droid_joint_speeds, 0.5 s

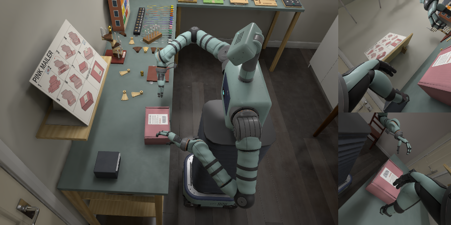R joints 59 71 -56 114 122 -65 -18, 416 -163 1006, 1 2 -100, 10 99 2, 60, tips 13 3 105, 18 75 105, 3 76 106. L joints -4 47 -25 143 153 43 -140, 391 166 997, 67 -25 -70, -65 25 -71, 60, tips 13 -3 105, 18 -75 105, 3 -76 106. Torso joints 296. Base. Camera 364 836 2042, 0 -63 -78, -100 -3 2

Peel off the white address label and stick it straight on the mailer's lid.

[0.00, 0.00, 0.00, 0.01, -0.02, 0.01, 0.02, 0.26, 0.000, 0.000, 0.000, 0.000, 0.000, 0.000, 0.000, 0.000, 0.000, 0.00, 0.00, 0.00, 0.00, 0.00, 0.00, 0.00, 0.25, 0.000, 0.000, 0.000, 0.000, 0.000, 0.000, 0.000, 0.000, 0.000, 0.000, 0.000, 0.000, 0.000]
